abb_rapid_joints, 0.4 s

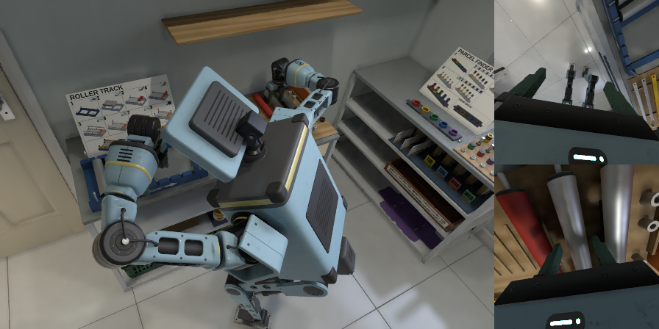R joints 115 114 -92 84 -86 81 15, 219 -749 802, 0 0 -100, -71 -71 1, 56. L joints 155 34 -85 108 -58 102 -101, 413 129 1066, 0 0 -100, 0 -100 0, 110. Torso joints 306. Base. Camera -7 665 1880, 16 -64 -75, -95 -31 7
T_ROB_R: MoveAbsJ [115.5,114.1,-91.7,84.1,-86.1,81.4,14.7], vmax, fine, tool0;
T_ROB_R: g_MoveTo 56.1;
T_ROB_L: MoveAbsJ [154.7,34.3,-85.1,108.2,-57.9,102.2,-101.4], vmax, fine, tool0;
T_ROB_L: g_MoveTo 110.0;
Set_torso [306.4];
Set_base [0.0,0.0,0.0];

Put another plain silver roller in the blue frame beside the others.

T_ROB_R: MoveAbsJ [116.4,113.8,-94.1,83.9,-86.4,79.8,14.7], vmax, fine, tool0;
T_ROB_L: MoveAbsJ [154.6,34.3,-85.2,108.2,-58.0,102.1,-101.4], vmax, fine, tool0;
